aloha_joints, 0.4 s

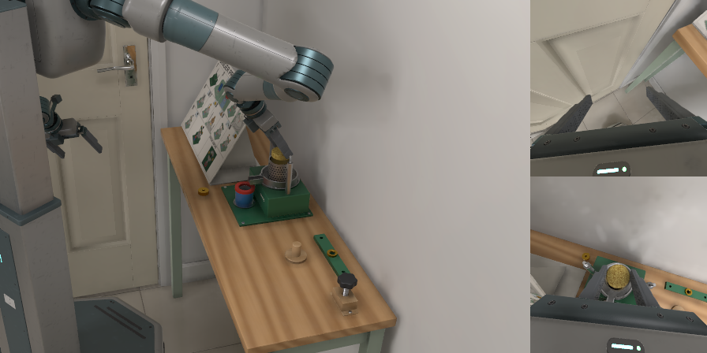R joints 56 67 -100 126 16 -73 -72, 493 -410 180, 50 -24 -83, -44 -90 -1, 54. L joints -31 28 -23 114 -18 -48 -101, 317 284 -12, 58 6 -81, 47 -84 27, 128. Torso joints 930. Base. Camera -865 -1281 1059, 71 48 -52, 59 -81 5
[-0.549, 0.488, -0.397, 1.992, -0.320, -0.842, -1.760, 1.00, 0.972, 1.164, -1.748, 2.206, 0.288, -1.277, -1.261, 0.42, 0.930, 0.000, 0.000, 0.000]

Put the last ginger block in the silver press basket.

[-0.549, 0.487, -0.397, 1.992, -0.320, -0.842, -1.760, 1.00, 0.950, 1.150, -1.753, 2.177, 0.264, -1.260, -1.248, 0.35, 0.930, 0.000, 0.000, 0.000]
